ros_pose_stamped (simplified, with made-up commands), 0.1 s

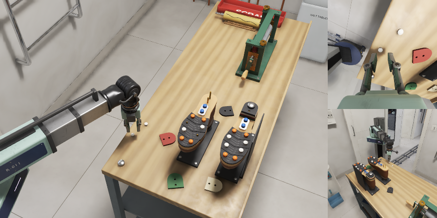R 482 472 59, 1 0 -100, 98 21 1, 29. Base. Camera 740 -410 1210, -10 65 -75, 99 13 -1
pose: {position: {x: 0.4824, y: 0.4715, z: 0.0586}, orientation: {x: 0.627, y: 0.779, z: 0.003, w: 0.003}}
gripper: {position: 0.0288}
base: {forward: 0.0000, left: 0.0000, turn_left: 0.000}

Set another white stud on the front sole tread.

pose: {position: {x: 0.4756, y: 0.4720, z: 0.0441}, orientation: {x: 0.630, y: 0.777, z: 0.003, w: -0.001}}
base: {forward: -0.0001, left: 0.0001, turn_left: 0.000}
